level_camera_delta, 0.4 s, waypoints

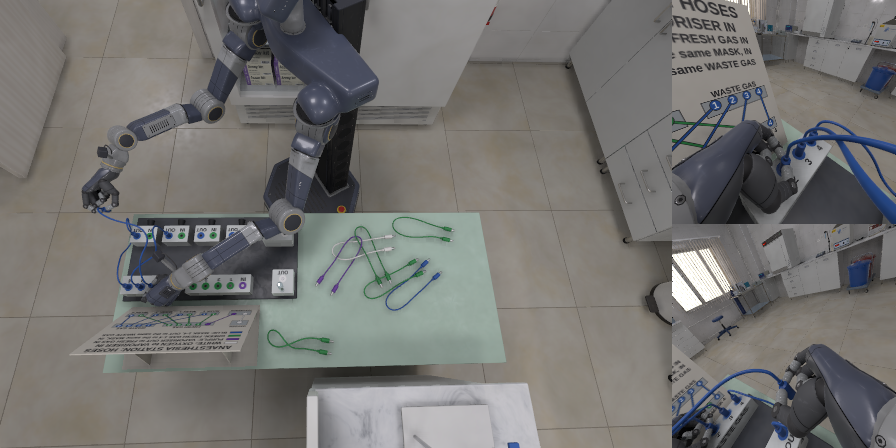R -671 1031 421, 24 54 -81, -96 0 -28, 3, tips 19 33 106, 18 57 108, 7 45 62, -10 44 56, -22 42 51. L -547 1153 216, -60 73 32, 48 2 88, 3, tips 20 -33 107, 18 -57 108, 7 -45 63, -10 -43 56, -22 -42 51. Base. Camera 1963, 4 93 36, 100 -4 0

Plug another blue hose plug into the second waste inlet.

R500500500500500500497t501508497i501492496m500500500r500499500l501499501 L501500501500500499497t500501500i500499500m500500500r500500500l501500500 B500500500
